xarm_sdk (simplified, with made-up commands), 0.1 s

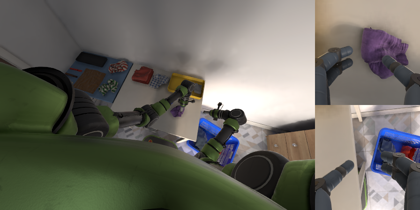R 464 -298 872, 31 0 -95, 2 -100 0, 45, tips 0 -32 146, 12 30 147, -12 31 147. L 483 -63 836, 10 2 -99, -98 -20 -11, 49, tips 0 34 145, 12 -33 147, -12 -33 147. Base. Camera 89 17 1670, 37 12 -92, 31 -95 0
right.set_servo_cartesian([464.4, -298.1, 871.8, 179.7, -17.8, 1.1])
right.set_gripper_position(304)
right.move_thumb(0.0, -31.8, 145.5)
right.move_index(11.5, 30.2, 146.6)
right.move_middle(-11.5, 30.6, 146.7)
left.set_servo_cartesian([483.2, -63.4, 835.5, -174.0, 0.1, -78.7])
left.set_gripper_position(333)
left.move_thumb(0.0, 33.8, 145.4)
left.move_index(11.5, -32.7, 146.7)
left.move_middle(-11.5, -32.5, 146.7)
base.move(0.0, 0.0, 0.0)

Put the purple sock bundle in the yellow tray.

right.set_servo_cartesian([464.3, -298.4, 871.7, 179.7, -17.8, 1.1])
right.set_gripper_position(306)
right.move_thumb(0.0, -32.3, 145.2)
right.move_index(11.5, 30.3, 146.6)
right.move_middle(-11.5, 31.0, 146.6)
left.set_servo_cartesian([484.3, -63.5, 830.1, -174.5, 0.1, -78.7])
left.set_gripper_position(335)
left.move_thumb(0.0, 34.1, 145.5)
left.move_index(11.5, -33.0, 146.7)
left.move_middle(-11.5, -32.8, 146.7)
base.move(0.0, 0.1, 0.0)
